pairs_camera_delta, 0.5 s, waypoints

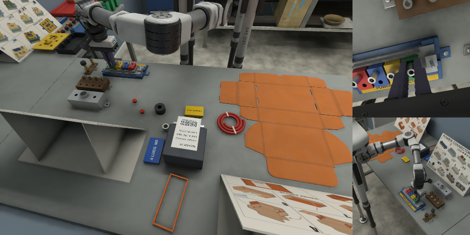R -303 -255 788, 7 59 81, -98 -13 18, 11. Base. Camera 524, -7 -59 -81

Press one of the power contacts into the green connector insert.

position x=-1 y=-4 z=-5 rotation rx=+0.1 ry=+0.0 rz=-0.1 grip=-11 | base forward=+0 left=+0 turn_left=+0.0
